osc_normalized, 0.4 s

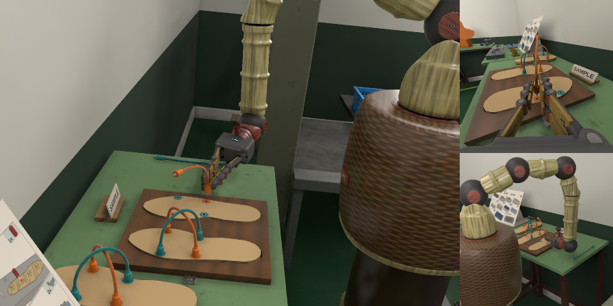R 524 6 70, 38 90 -22, 92 -39 1, 12. Camera 537 1000 589, -5 -91 -41, -100 1 9

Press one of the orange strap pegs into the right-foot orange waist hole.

[0.002, 0.009, -0.024, 0.000, 0.000, 0.000, 1.00]
